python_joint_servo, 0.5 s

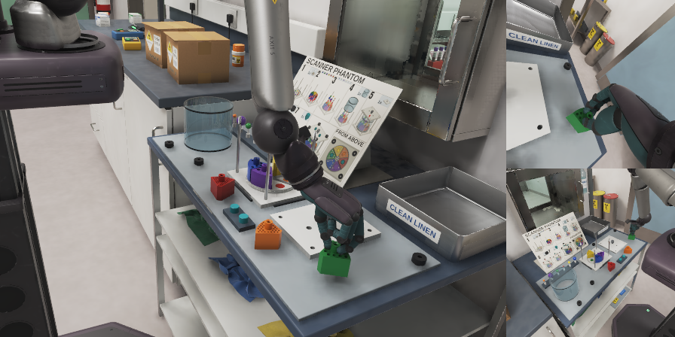R joints 17 71 -27 103 -19 -33 43, 461 -324 871, 4 -4 -100, 75 -66 6, 7, tips 15 35 125, 24 56 126, 6 58 126, -10 40 61, -21 39 55. Torso joints 855. Base. Camera 48 -814 1317, 39 81 -44, 91 -41 6
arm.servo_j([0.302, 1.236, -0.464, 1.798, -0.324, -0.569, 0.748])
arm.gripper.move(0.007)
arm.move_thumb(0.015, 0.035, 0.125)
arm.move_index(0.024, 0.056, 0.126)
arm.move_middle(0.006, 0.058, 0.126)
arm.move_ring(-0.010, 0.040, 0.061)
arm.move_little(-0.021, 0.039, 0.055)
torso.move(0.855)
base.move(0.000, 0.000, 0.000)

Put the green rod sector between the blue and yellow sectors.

arm.servo_j([0.355, 0.885, -0.427, 1.970, -0.815, -0.579, 0.756])
arm.gripper.move(0.000)
arm.move_thumb(0.016, 0.047, 0.121)
arm.move_index(0.023, 0.050, 0.124)
arm.move_middle(0.006, 0.051, 0.123)
arm.move_ring(-0.010, 0.041, 0.057)
arm.move_little(-0.021, 0.040, 0.052)
